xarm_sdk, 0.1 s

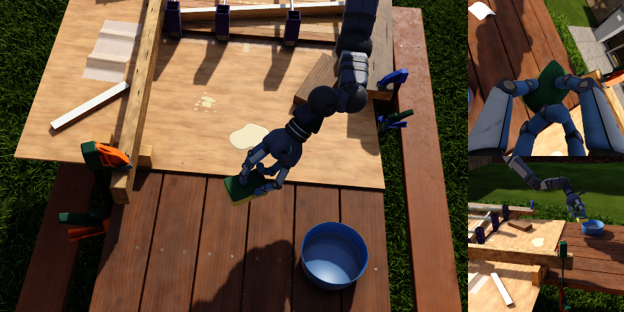R 578 -244 231, 49 -56 -67, -82 -55 -14, 42, tips 0 -28 148, 31 0 147, 0 29 149, 21 0 94. Base. Camera 1251 -257 1381, -54 -3 -84, -9 100 2
arm.set_servo_cartesian([578.2, -243.5, 230.5, -168.6, -46.8, -64.4])
arm.set_gripper_position(235)
arm.move_thumb(0.0, -28.1, 147.9)
arm.move_index(31.1, 0.0, 146.9)
arm.move_middle(-0.4, 29.4, 149.0)
arm.move_ring(20.7, 0.0, 94.3)
base.move(0.0, 0.0, 0.0)

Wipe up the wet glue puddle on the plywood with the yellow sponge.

arm.set_servo_cartesian([544.4, -266.7, 198.5, -168.6, -46.8, -62.9])
arm.set_gripper_position(152)
arm.move_thumb(0.0, -23.4, 147.1)
arm.move_index(31.0, 0.0, 146.9)
arm.move_middle(-0.5, 21.3, 146.5)
arm.move_ring(20.7, 0.0, 94.7)
